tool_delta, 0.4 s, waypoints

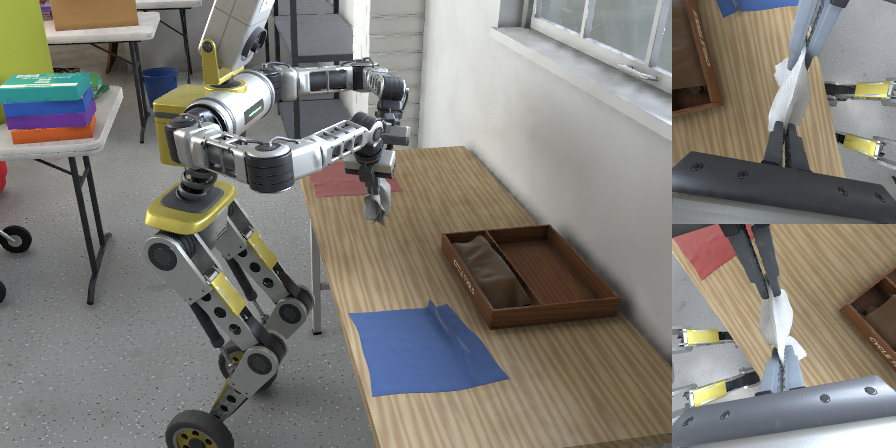R 88 672 1460, 13 89 44, 96 0 -29, 4. L 115 669 1551, -10 94 -33, -96 0 29, 5. Base. Camera 866, 0 47 89, 100 0 0

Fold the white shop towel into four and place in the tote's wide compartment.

R499500499500498500496 L500500500500500500502 B503499356
